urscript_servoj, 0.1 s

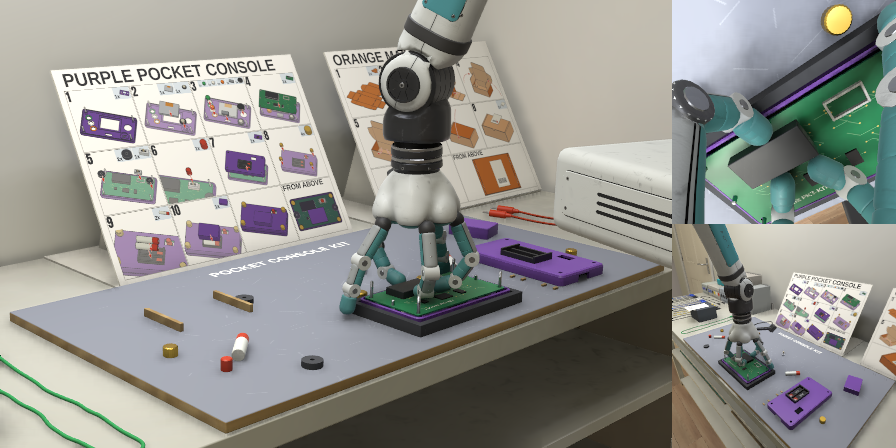R joints -31 31 125 -3 25 -165, 413 205 32, -1 -3 -100, -95 -32 2, 35, tips 0 -27 132, 94 -33 142, 15 21 132, -15 19 132, -89 -29 145. Torso joints 709. Base. Camera -617 859 424, 86 -45 -25, -46 -89 2
servoj([-0.5393, 0.5416, 2.1863, -0.0546, 0.4402, -2.8839])
rq_move(198)
set_thumb([0.000, -0.027, 0.132])
set_index([0.094, -0.033, 0.142])
set_middle([0.015, 0.021, 0.132])
set_ring([-0.015, 0.019, 0.132])
set_little([-0.089, -0.029, 0.145])
set_torso([0.709])
set_base([0.000, 0.000, 0.0000])

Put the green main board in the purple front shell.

servoj([-0.5357, 0.5341, 2.1880, -0.0359, 0.4473, -2.9040])
set_thumb([0.000, -0.027, 0.133])
set_index([0.092, -0.032, 0.143])
